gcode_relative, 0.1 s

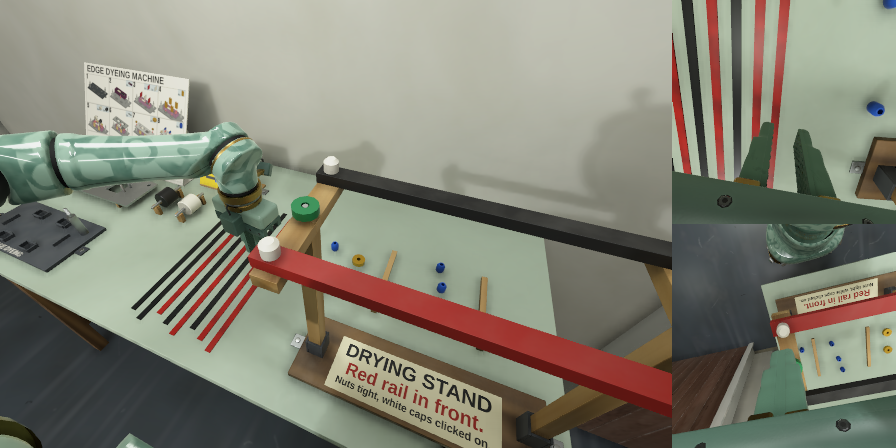R 292 -191 1240, 2 0 -100, 1 100 0, 0. L 465 322 901, 0 -1 -100, -14 -99 1, 21. Base. Head 22 43. Camera 158 31 1338, 67 27 -69, 37 -93 0

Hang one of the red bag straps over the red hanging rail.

T2 G91 G1 X-0.9 Y1.6 Z-13.6 A0.1 B-0.1 C2.1 S21.0
